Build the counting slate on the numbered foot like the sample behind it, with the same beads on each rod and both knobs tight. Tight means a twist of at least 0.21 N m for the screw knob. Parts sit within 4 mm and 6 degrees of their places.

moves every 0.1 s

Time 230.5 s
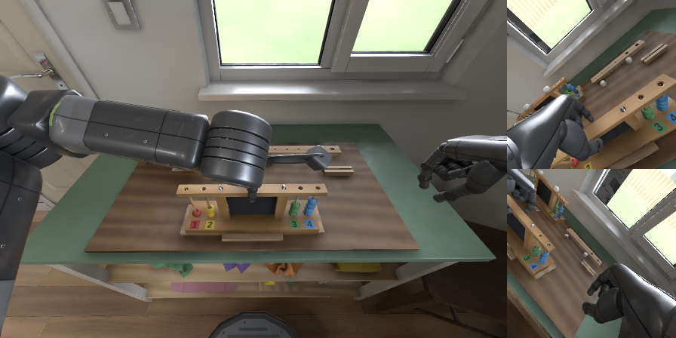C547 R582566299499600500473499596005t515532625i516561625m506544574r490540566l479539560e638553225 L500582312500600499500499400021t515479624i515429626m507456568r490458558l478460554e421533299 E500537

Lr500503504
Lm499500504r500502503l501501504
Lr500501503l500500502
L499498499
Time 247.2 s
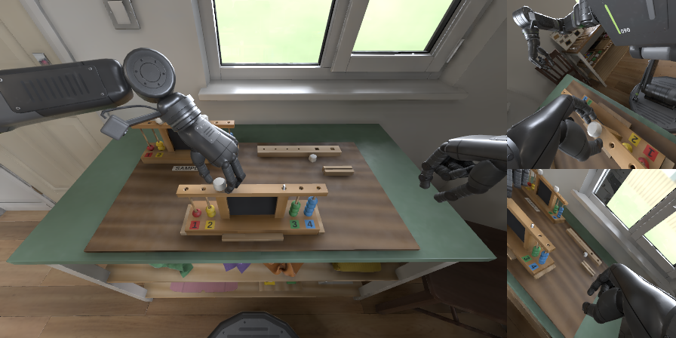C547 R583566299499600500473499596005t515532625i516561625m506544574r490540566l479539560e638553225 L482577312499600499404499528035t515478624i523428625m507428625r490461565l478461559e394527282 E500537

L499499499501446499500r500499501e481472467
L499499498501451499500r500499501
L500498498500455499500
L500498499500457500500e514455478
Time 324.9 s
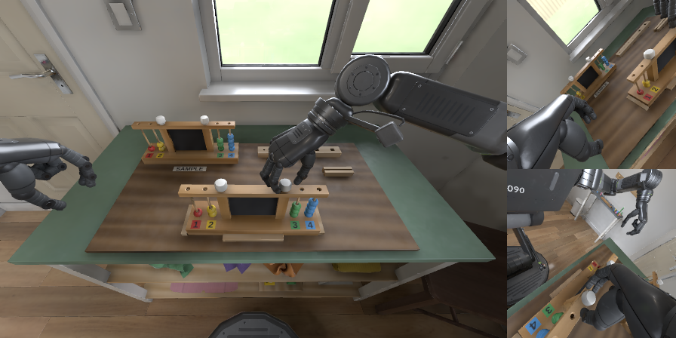C546 R519578312501600500404501472035t515521624i524571625m506572625r490540566l479539560e608542286 L419566298500600500475500403038t515480624i524428625m506427625r490460566l478461559e363552223 E500537

R500499499500443500500e459508529
R500500499500458500500
R501499499500479500500
hold
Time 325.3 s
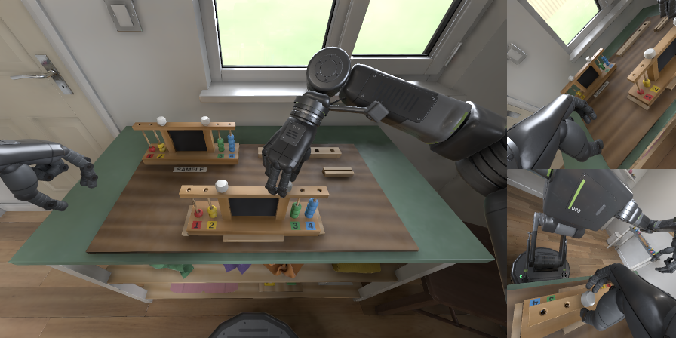C546 R519578312500600500435500424035t515521624i524571625m506572625r490540566l479539560e596545295 L419567298500600500475500403038t515480624i524428625m506427625r490460566l478461559e364552223 E500537

R502499499
hold
hold
hold
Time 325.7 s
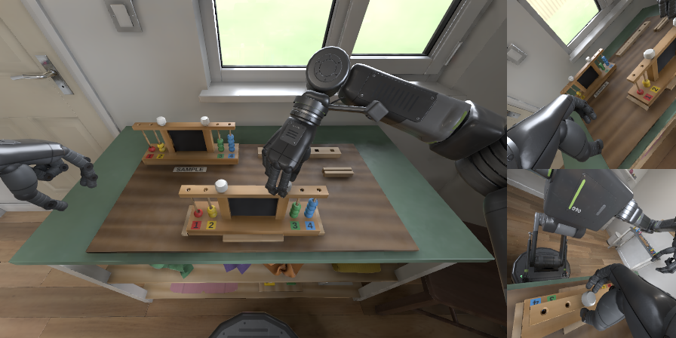C546 R519578312500600500435500424035t515521624i524571625m506572625r490540566l479539560e596545295 L419567298500600500475500403038t515480624i524428625m506427625r490460566l478461559e363552223 E500537

R500500499
hold
hold
R501499500
hold
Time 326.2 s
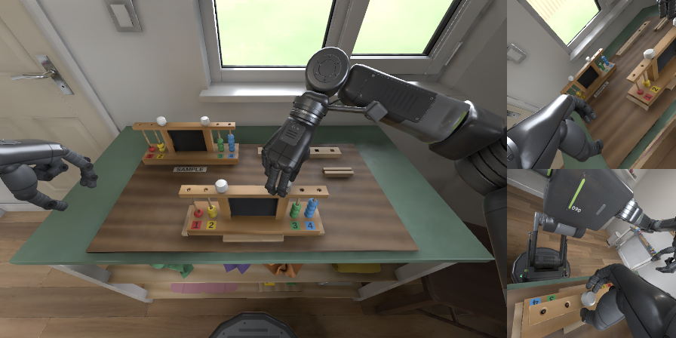C546 R519578313501600500435500424035t515521624i524571625m506572625r490540566l479539560e596545295 L419567298500600500475500403038t515480624i524428625m506427625r490460566l478461559e363552223 E500537

hold
Rt500504500i499496500m500497500
R502499498501501501500t500505500i499495500m500496500
R502499499501502501500i500495500m500496500
R501499499500503500500t500504500i500495500m500496500
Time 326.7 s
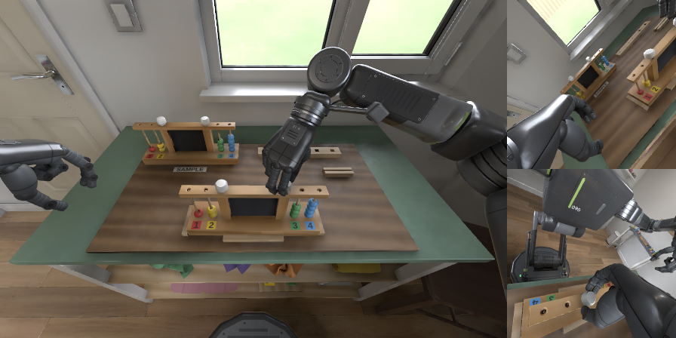C546 R519578313500600501434500425028t515525624i523567625m506569625r490540566l479539560e597545295 L419567298500600500475500403038t515480624i524428625m506427625r490460566l478461559e364552223 E500537

Rt500504500i500495500m500496500
R501499499500506500500t500504500i500499500m500496500
R501499499500523500500t500499500m500495500e519495488
R502499499500543500500t500504499i499496499m500499499
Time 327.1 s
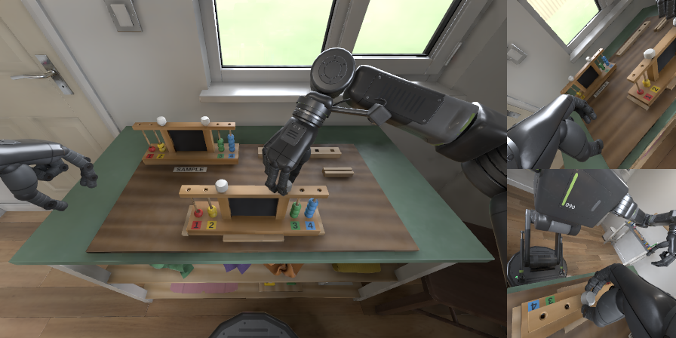C546 R519578313500600500429500430023t515527625i524565626m506565625r490540566l479539560e599545293 L419567298500600500475500403038t515480624i524428625m506427625r490460566l478461559e364552223 E500537

R502499499500554500500t501511497i499492498m500497498r500500498l500500498
R502499499501557500500t502517495i499489497m500494497r500500497e535486470
R501498500501555501500m500492497l501500497
R501498499501553501500i498489497m500491497r500500497l501501497e519474475
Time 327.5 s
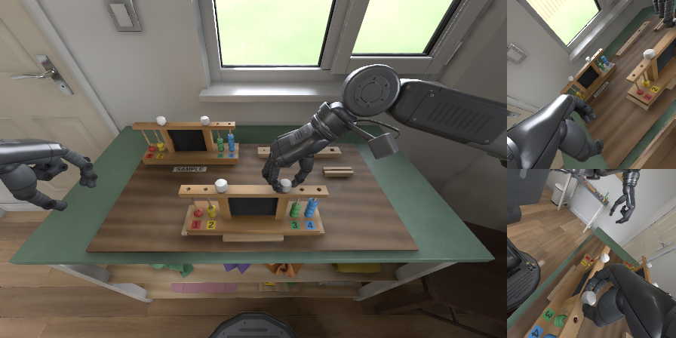C546 R519578313502600500400502493020t514530624i525564626m506565625r490540564l479539558e612539283 L419567298500600500475500403038t515480624i524428625m506427625r490460566l478461559e363552223 E500537

R501498499501550501500r500500497
R501498499500548500500l500500498e501469487
R501499500500546501500r500500497l500500498
R501499500500547500500
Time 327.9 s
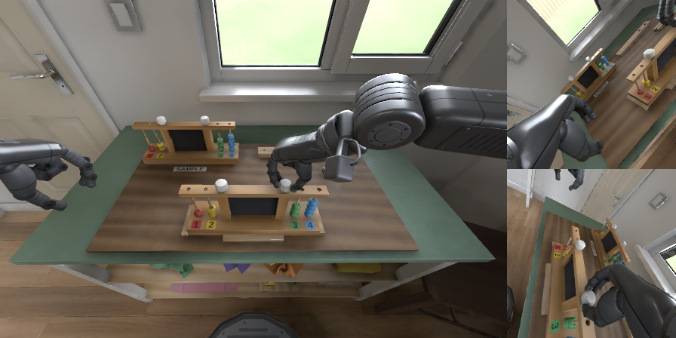C546 R519578312501600500422501563020t515529624i524564626m506564625r491540560l479539555e614528277 L419567298500600500475500403038t515480624i524428625m506427625r490460566l478461559e363552223 E500537

R501498499500548500500m499493497r500501497l500501498
R501499499500551500500e467469513
R501499500500555500500
R501498500500558500500r499501498l500501498
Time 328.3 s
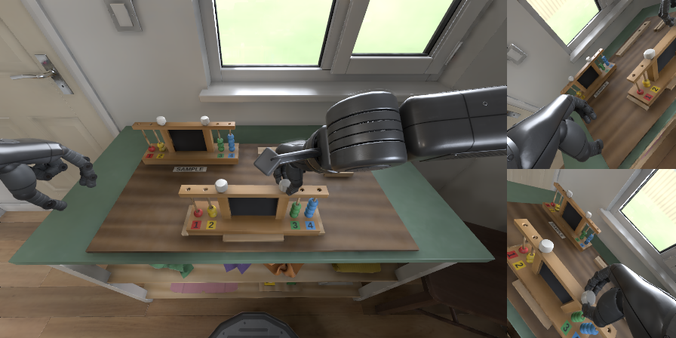C546 R519579312500600499479501598020t515529624i524564626m506564625r491541558l479540553e603517281 L419567298500600500475500403038t515480624i524428625m506427625r490460566l478461559e363552223 E500537

R501499500500559500500e442471518
R501499500501557500500e441470511
R501498500501558500500
R501499499500557499500t502517495r500502500l500501500e447482506
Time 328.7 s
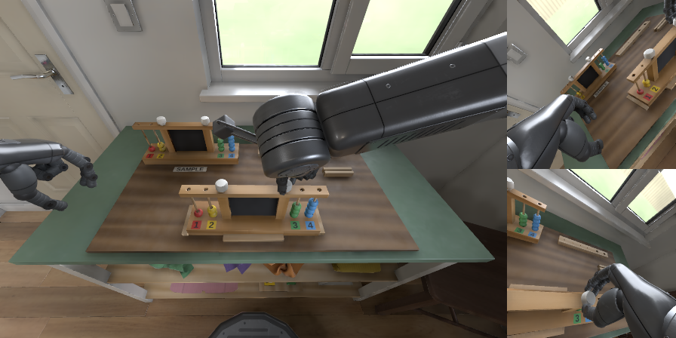C546 R519578313500600500555500584020t515528624i524563626m506564624r490542556l478541551e581507287 L419567298500600500475500403038t515480624i524428625m506427625r490460566l478461559e364552224 E500537

R501499500500557500500e450483501
R501498500500557500500
R502499499500557500500e463492499
R501499500500540500500e473492496
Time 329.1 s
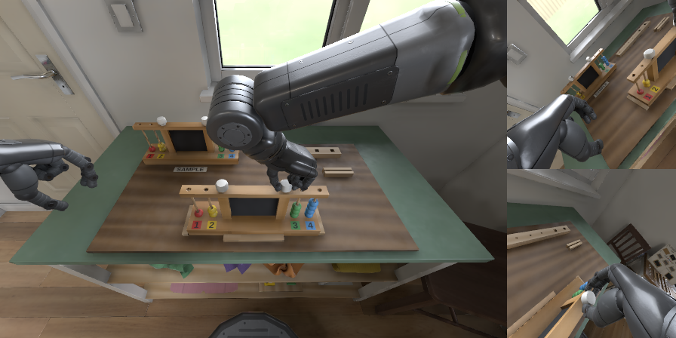C546 R519579313500600500598500520020t514528624i524563626m505564624r490543556l478542551e564503288 L419567298500600500475500403038t515480624i524428625m506427625r490460566l478461559e364552224 E500537

R501498499500518500500
Rt503515496i498491497m501495498
Rt503511497i499493498m501496499
R501499499500500500500
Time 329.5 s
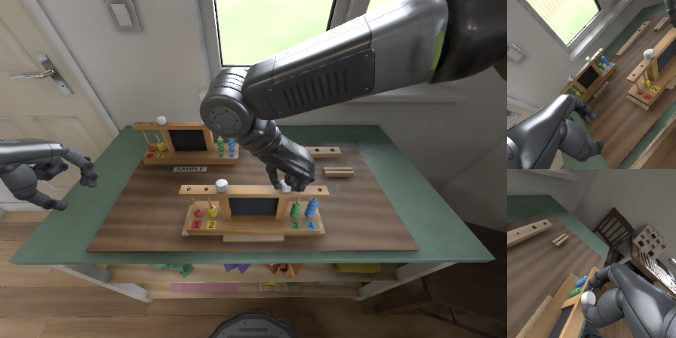C546 R519578312500600500600500504020t514528624i524563626m506564625r490543556l478542551e561501286 L419567298500600500475500403038t515480624i524428625m506427625r490460566l478461559e364552224 E500537

hold
Ri498493498
Rt502507499i499496499m500498500
R501498500500499500500t500501500i500499500m500499500
R501498500500498500500t500499500i500501500m500501500
Rt500499500i500501500m500502500
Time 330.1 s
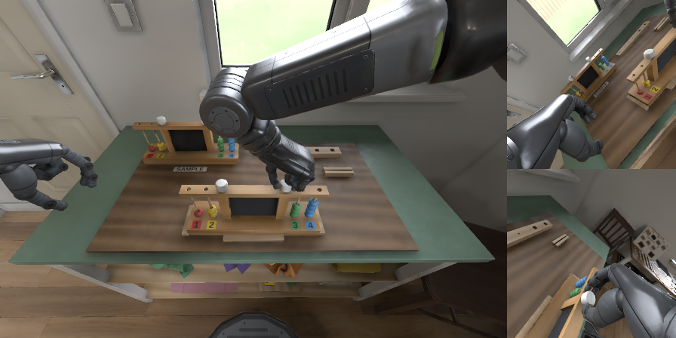C546 R519578313500600500600500506023t514526624i525564626m506565625r490543556l478542551e561501286 L419567298500600500475500403038t515480624i524428625m506427625r490460566l478461559e364552224 E500537

R501499499500498501500t500498500i500502500m500502500
R501499499500497500500t500498500i500503500m500503500
R501499499500489500500t501495500i500507500m500505500r500498502l500499502
R501499499500471500500t501496500m500505500r500499503l500499503
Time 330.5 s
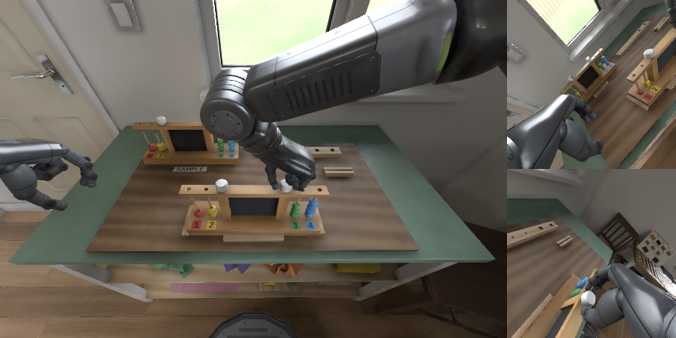C546 R519578313500600499599500516031t514523624i525569626m507569625r490542557l478542552e561501286 L419567298500600500475500403038t515480624i524428625m506427625r490460566l478461559e364552224 E500537

R502499499500454501500i499504500r500498506l501498505
R502499499501444501500r500500504l501499503e534496491
R502499499501442500500r500499503
R501499499500442500500r500500502l501499503
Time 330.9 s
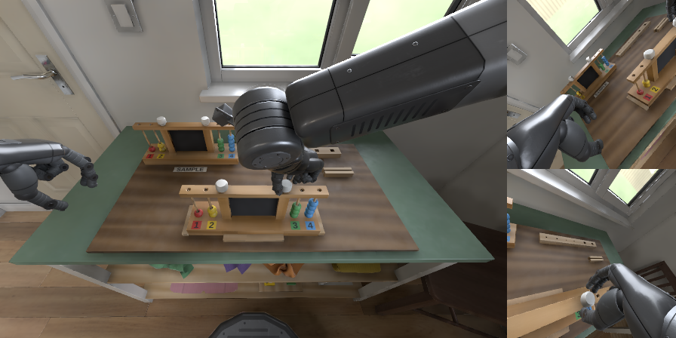C546 R519578313500600500561500579035t515521624i524572626m507572625r490541562l479540556e574500283 L419567298500600500475500403038t515480624i524428625m506427625r490460566l478461559e364552224 E500537

R501500499500443500500r500500502e552513490
R501499499500444500500r500500502
R501499499500443500500r500500502l500500502e557523485
R501499499500445500500
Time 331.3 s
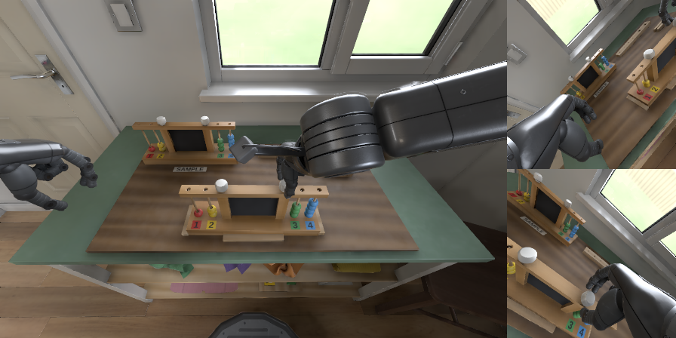C546 R519578312501600499488501599035t515521624i524572626m507572625r490541565l479539559e595507279 L419567298500600500475500403038t515480624i524428625m506427625r490460566l478461559e363552224 E500537

R501499500500446501500r500499501
R501499500500450501500r500499501e539531488
R502499501500454501500
R501500500500456501500
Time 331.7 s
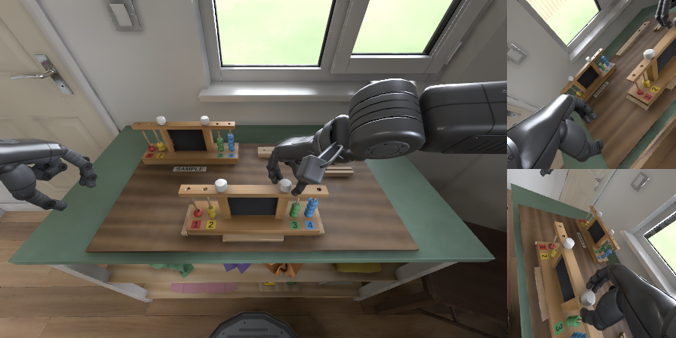C546 R519578312501600499429501570035t515521624i524572626m507572625r490540566l479539560e611518274 L419567298500600500475500403038t515480624i524428625m506427625r490460566l478461559e363552223 E500537

R501499501500456501500e514536506
R501499501500455500500e508547516
R502500500500452500500e499552522
R502500500500448500500
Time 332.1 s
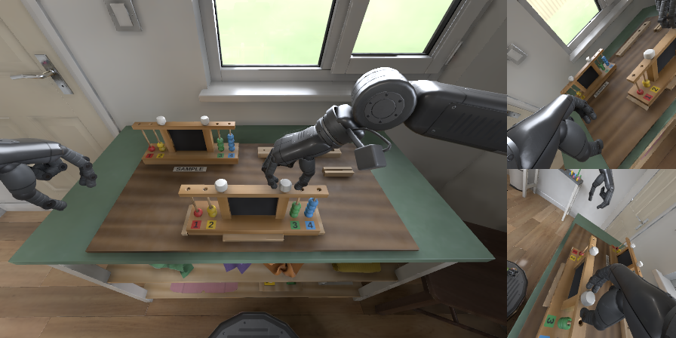C546 R519578313501600499401501515035t515521624i524572626m507572625r490540566l479539560e614535279 L419567298500600500475500403038t515480624i524428625m506427625r490460566l478461559e363552223 E500537

R501500500501445500500
R500500499501443500500
R500500499500442501500e463511530
R500499499500444500500
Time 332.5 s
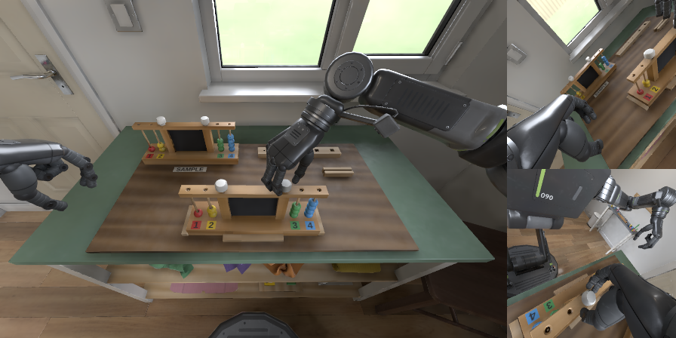C546 R519578313500600500413500450035t515521624i524572626m507572625r490540566l479539560e603544290 L419567298500600500475500403038t515480624i524428625m506427625r490460566l478461559e363552223 E500537

R500499499500462500500
R500499499500482500500
hold
hold
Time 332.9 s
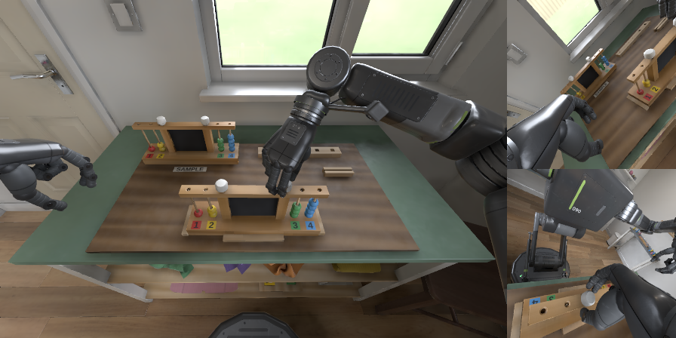C546 R519578312500600500435500424035t515521624i524572626m507572625r490540566l479539560e596545295 L419567298500600500475500403038t515480624i524428625m506427625r490460566l478461559e363552223 E500537

hold
hold
R501499499501501500500t500502500i500496499m500497500
R501499499501502500500t500505500i500493499m500495500
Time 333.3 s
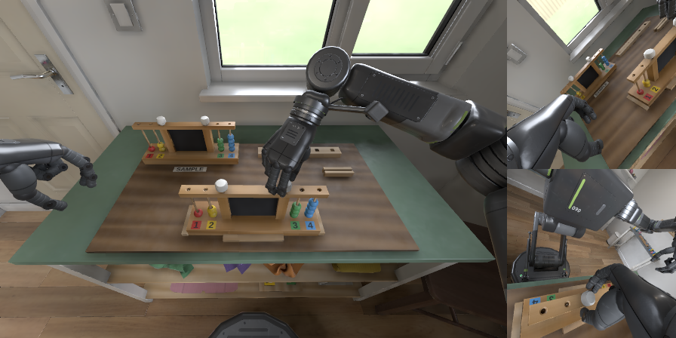C546 R519578313500600500435500424033t515522624i524570625m507570625r490540566l479539560e596545295 L419567298500600500475500403038t515480624i524428625m506427625r490460566l478461559e364552223 E500537

R501499499500502500500m500495500
R501499499500502500500t500504500i500496500m500495500
R501499499500502500500t500504500i500501500m500495500
R501499499500506500500t500504500m500494500
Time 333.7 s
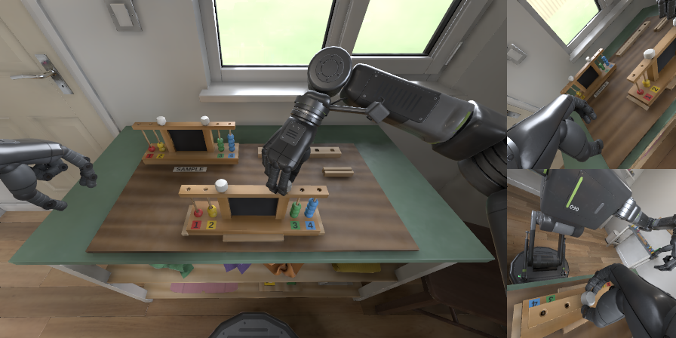C546 R519578313500600500432500426024t515527624i524566625m507565626r490540566l479539560e597545295 L419567298500600500475500403038t515480624i524428625m506427625r490460566l478461559e364552223 E500537

R502499500500523500500t500504500m500500499e519496488
R502499499500543500500t500504499i500497500m500497498l500500499
R502499499500555500500t501510497i499494499m499495497r500500497l500500497e537489472
R502499498500557500500t502514496i499491498m499490497
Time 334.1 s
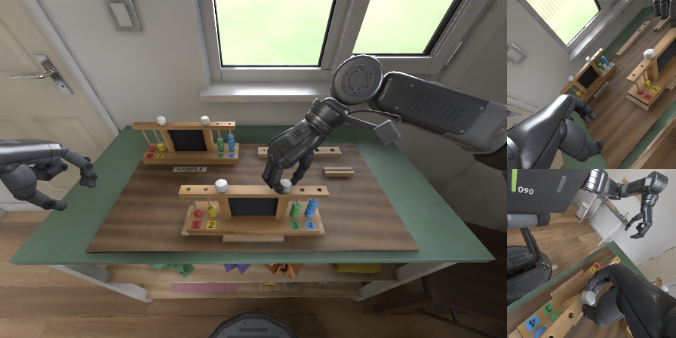C546 R519578313501600500403501475022t514529624i524566625m506565625r490540564l479539558e606542288 L419567298500600500475500403038t515480624i524428625m506427625r490460566l478461559e363552223 E500537

R501499499501555501500t503515495m499490496r500500497l501500497
R501499499501552501500t503515496i499491498m500490497r500500497l501501498e519473475
R501498499501550501500r500500497l501501498
R501498498500548500500r500500497l500501498
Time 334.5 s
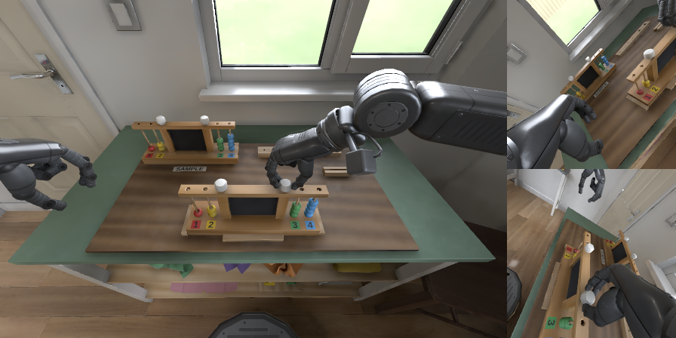C546 R519578313501600500410501543020t514529624i524565625m506563625r490540561l479540555e614533278 L419567298500600500475500403038t515480624i524428625m506427625r490460566l478461559e363552223 E500537

R500499498500546500500r500500497l500500498
R500499498500547500500e486472501
R500499499501548500500r500501497l500501498
R500499499501551500500
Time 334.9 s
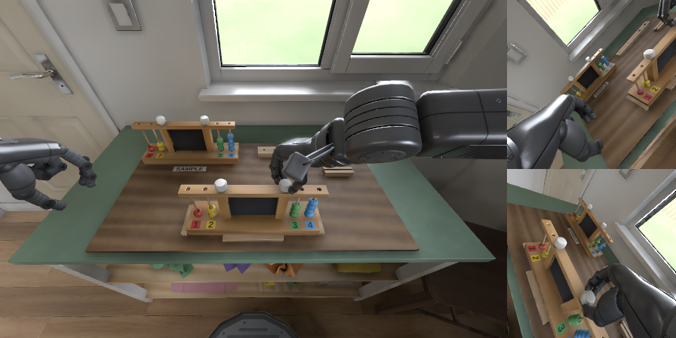C546 R519578312500600499446501584020t514529624i524565625m506563625r490540558l479540553e610523278 L419567298500600500475500403038t515480624i524428625m506427625r490460566l478461559e363552223 E500537

R500499499500554500500e457468517
R500499499500557500500r499501499l500501498
R500499500500558499500e440469518
R499499500500558499500e437471514
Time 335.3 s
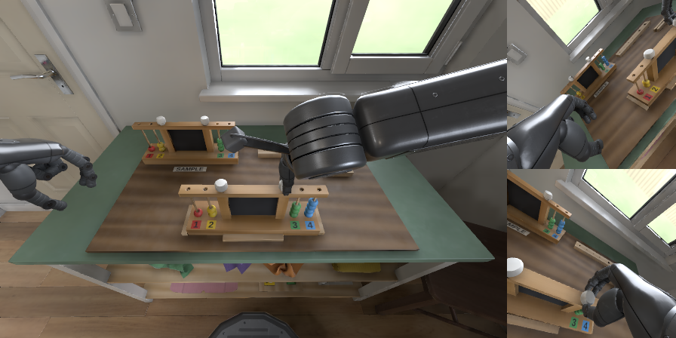C546 R519578312499600499528501596020t514529624i524564625m506563625r490542556l478542551e592512285 L419567298500600500475500403038t515480624i524428625m506427625r490460566l478461559e363552224 E500537

R500499500500558499500t504516495m500493497r500502499
R500499500500558499500e445486509
R500499500500558499500e448484502
R500499501500558499500
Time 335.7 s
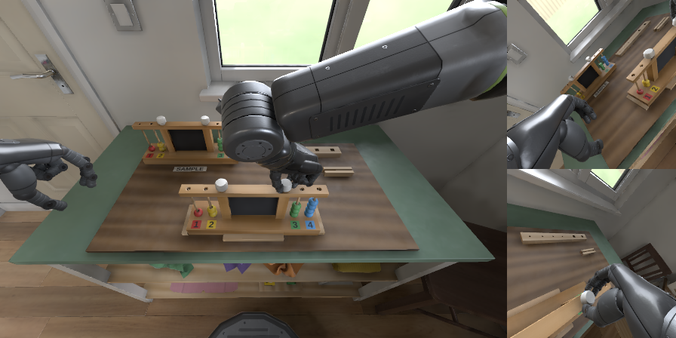C546 R519578312499600500588501548020t514529624i524564625m506563625r490543556l478542550e572504287 L419567298500600500475500403038t515480624i524428625m506427625r490460566l478461559e364552224 E500537

R501499500500556499500e460490498
R501499500499540500500e472492496
R501499500500520500500
hold
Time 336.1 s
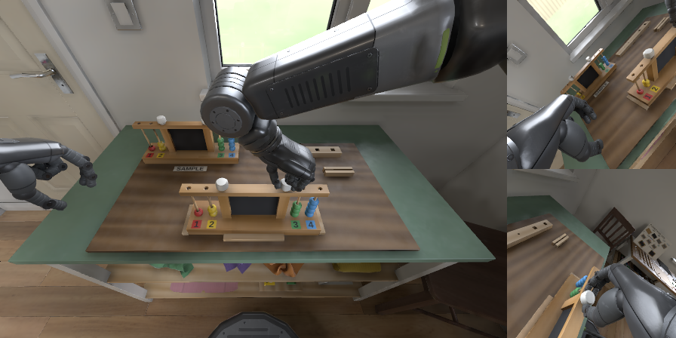C546 R519578312499600501600501504020t514529624i524564625m506563625r490543556l478542550e561501286 L419567298500600500475500403038t515480624i524428625m506427625r490460566l478461559e364552224 E500537

hold
R501499500
R501499500499499500500t503510498i499495499m500496499
R501499500499498500500t501502500i500499500m500499500
Rt500499500i500501500m500501500
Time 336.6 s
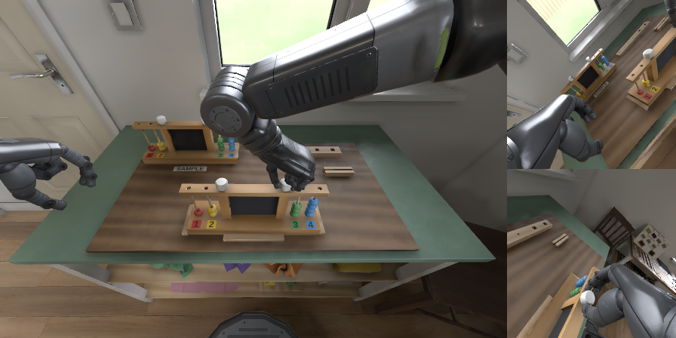C546 R519578312499600500600501504021t514528624i524565626m506563625r490543556l478542550e561500286 L419567298500600500475500403038t515480624i524428625m506427625r490460566l478461559e364552224 E500537

R501499500499498500500t500499500i500502500m500502500
R501499500499497500500t500499500i500503500m500502500
R501500499500497500500t501498500i500503500m500502500
R501500499500489500500t501495500i500505500m500507500r500498502l500499502
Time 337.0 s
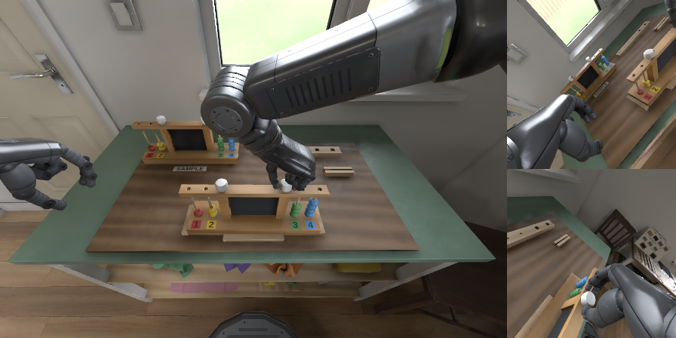C546 R519578312499600500600501507026t513525625i524567626m506565626r490543556l478542550e561500286 L419567298500600500475500403038t515480624i524428625m506427625r490460566l478461559e364552224 E500537

R501499499500470500500t502495500r500499504l500499503
R501499499500452500500t501497500r500498507l501498506e523494493
R501499498500443500500t501500500l500499503
R501499498500441500500t500501500r500500504
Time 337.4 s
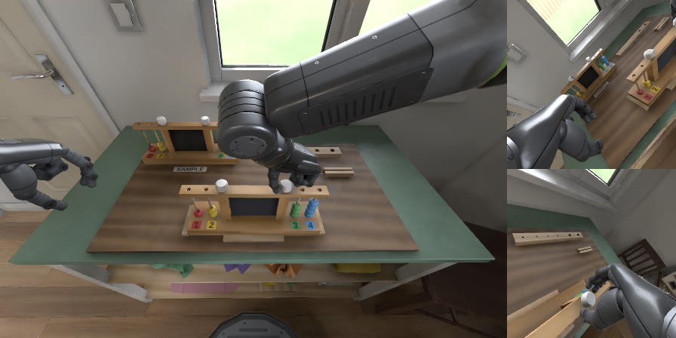C546 R519579313500600500581500559036t515521625i524571626m506572626r490541562l478540555e570500284 L419567298500600500475500403038t515480624i524428625m506427625r490460566l478461559e364552224 E500537

R501499499500441500500r500500502l501499503e549507490
R501499500500441500500r500500502
R501499500500441500500l501499503e559520487
R501499499500442501500r500500502l500500502
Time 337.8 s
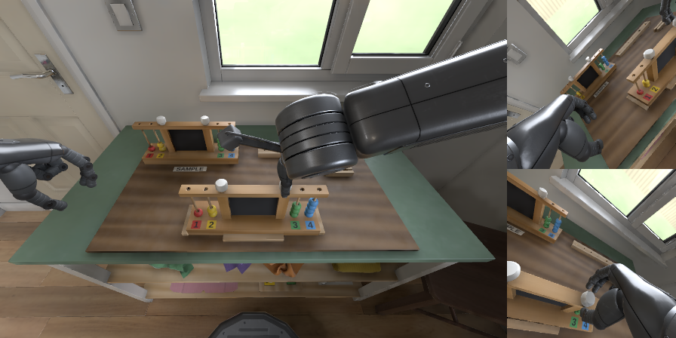C546 R519578313500600499513501599035t515522625i524571626m506572626r490541565l479539558e591504280 L419567298500600500475500403038t515480624i524428625m506427625r490460566l478461559e364552224 E500537

R501499499500444501500r500499501e555531485
R501499499500446501500r500499501
R501499500500451500500
R501499501500454501500e526527493
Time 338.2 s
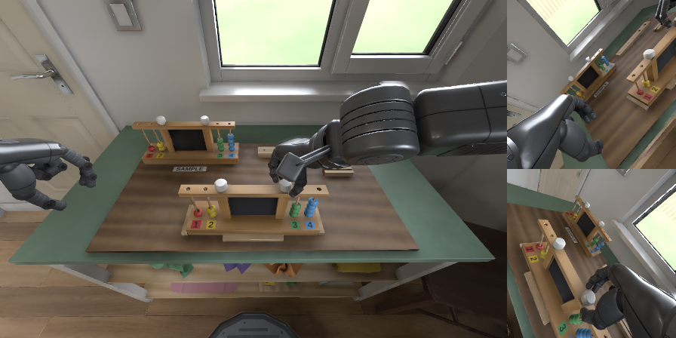C546 R519578312501600499450501586035t515522625i524571626m506572626r490540566l479539559e609517275 L419567298500600500475500403038t515480624i524428625m506427625r490460566l478461559e363552223 E500537

R501500501500456501500e517531501
R501499500500455501500e513544510
R501500500500455500500e506554518
R502500500500450500500e495553524
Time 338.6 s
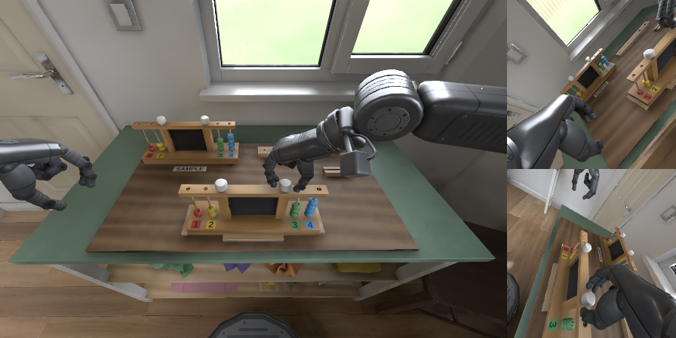C546 R519578312501600499406501535035t515522625i524571626m506572626r490540566l479539559e614532278 L419567298500600500475500403038t515480624i524428625m506427625r490460566l478461559e363552223 E500537

R502500500500445500500
R501500500500441501500
R500499500500440501500
R500499499501440500500
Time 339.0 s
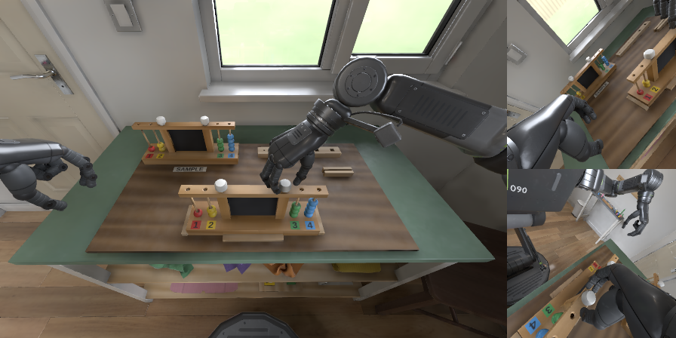C546 R519578313500600500405500470035t515522625i524571626m506572626r490540566l479539559e605545289 L419567298500600500475500403038t515480624i524428625m506427625r490460566l478461559e363552223 E500537

R500499499501440500500e455501528
R500500499500441500500e453495525
R500499499500441500500
R500500499501441499500e454482516
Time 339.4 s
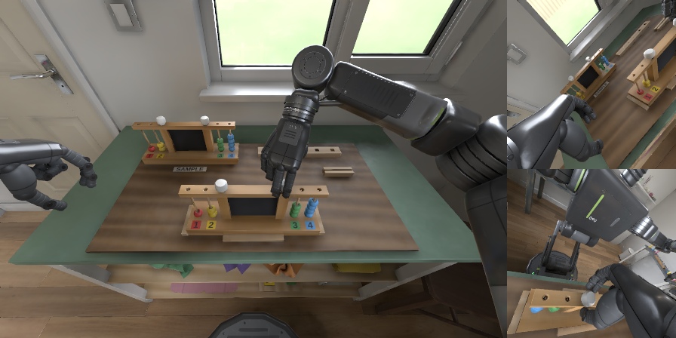C546 R519578312499600499466499406035t515522625i524571626m506572626r490540566l479539559e588546299 L419567298500600500475500403038t515480624i524428625m506427625r490460566l478461559e363552223 E500537

R501499499502442499500e459464508
R502498499501459499500e472465502
R502498499500481500500
R502500500
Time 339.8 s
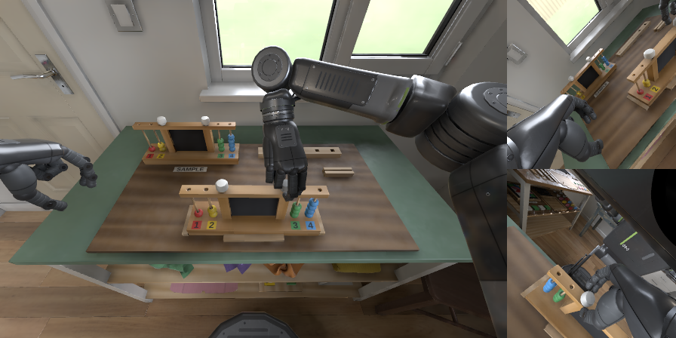C546 R519578312500600500521500402035t515522625i524571626m506572626r490540566l479539559e577536301 L419567298500600500475500403038t515480624i524428625m506427625r490460566l478461559e364552224 E500537

hold
hold
Rt500505500i500495500m500495500
R500499499501502499500t500506500i500494500e498493499
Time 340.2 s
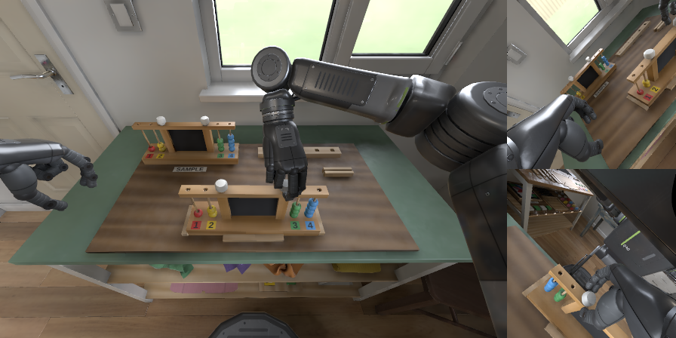C546 R519578313500600500521500402033t515523625i524571626m506571626r490540566l479539559e577536301 L419567298500600500475500403038t515480624i524428625m506427625r490460566l478461559e364552223 E500537

Ri500494500m500494500e499491498
R501499499500502500500t500505500i500494500m500494500e500489497
R501499499500502501500t500505500i500494500m500494500e502495498
R501499499500506500500t500501499i499498499m500499499e504498498
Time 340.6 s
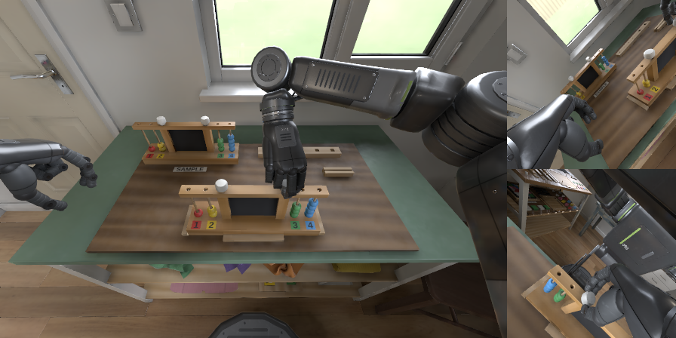C546 R519578313500600500519500402022t515528625i525564626m506565626r490540566l479539559e577532300 L419567298500600500475500403038t515480624i524428625m506427625r490460566l478461559e364552223 E500537

R501499499500522500500t501512496i498494497m500495497r500500499l500500499
R501499500500540500500t502522492i498490496m500490495r500500497l500500497
R502499500500551501500t503529489i498486495m499487494l501500497
R502498499500554500500t503527490i498485495r500500497e543500482
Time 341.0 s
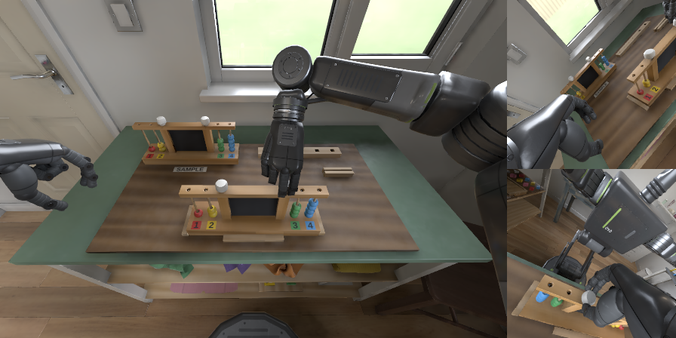C546 R519579313500600500474500404020t515530624i524564625m506565625r490540564l479539557e586534297 L419567298500600500475500403038t515480624i524428625m506427625r490460566l478461559e364552223 E500537

R501498499500554500500m499486494r500500497l501501498
R501498499501555500500t504525491l501501498e543493474
R501498499501555501500r500500497l500500498e541489471
R501498499501554501500r500500497l500500498
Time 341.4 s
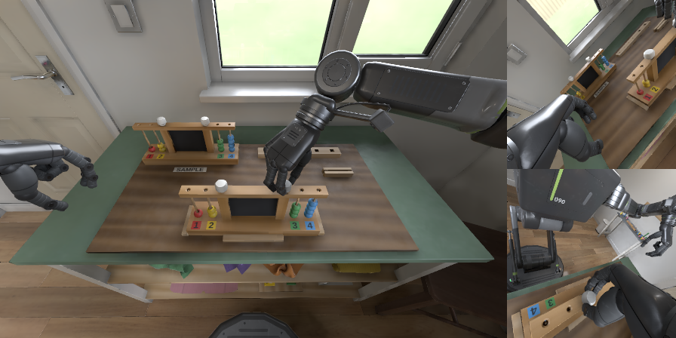C546 R519579313501600500415501447019t515530624i525564625m506564625r490540561l479540555e602531288 L419567298500600500475500403038t515480624i524428625m506427625r490460566l478461559e363552223 E500537

R501498499500554501500e530479467
R501498500500554501500t503526490m500487495r500501497l500501498
R501498500500551500500
R501498500501546500500e502463474
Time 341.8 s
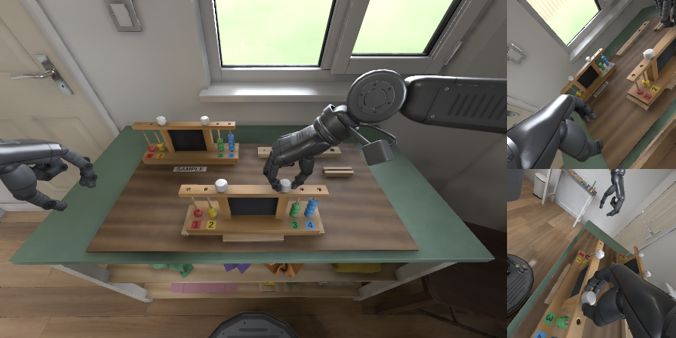C546 R519579313501600499401501516019t515530624i525564625m506564625r490541557l479540552e611522276 L419567298500600500475500403038t515480624i524428625m506427625r490460566l478461559e363552223 E500537

R501498499501539501500r499501499l500501499
R501498499500529501500
R501498500500522500500e494484493
R501498500500519500500r500502499e495491498
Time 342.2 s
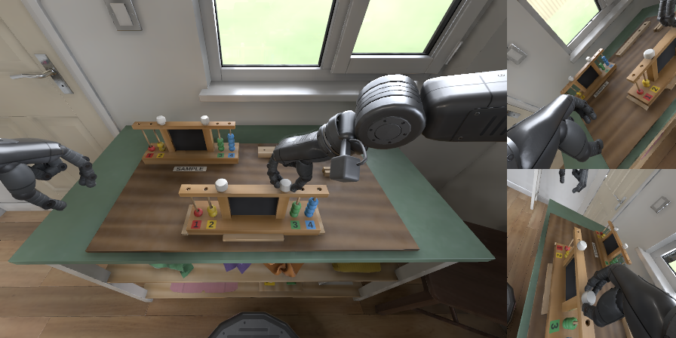C546 R519578312500600500415500553019t515530624i525563625m506564625r490541557l478541551e609510270 L419567298500600500475500403038t515480624i524428625m506427625r490460566l478461559e363552224 E500537

R501498500500519500500
R501498500500519500500e493492500
R501498500500518500500e494497502
R501498500500518500500
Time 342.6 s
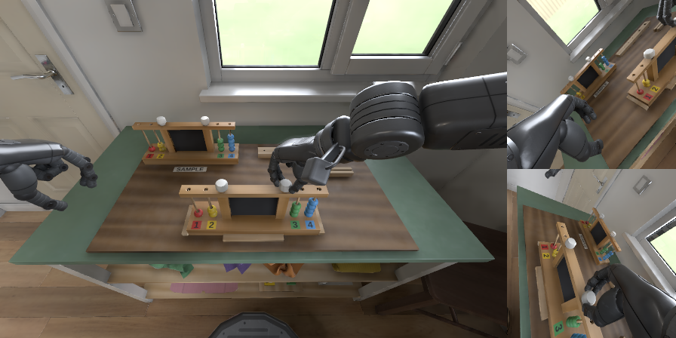C546 R519579313500600500434500575019t514530624i525563625m506565625r490543556l478541551e607508270 L419567298500600500475500403038t515480624i524428625m506427625r490460566l478461559e364552224 E500537

R501498500500518500500
R501498500500519500500
R501498499500519500500
R501498499500519500500
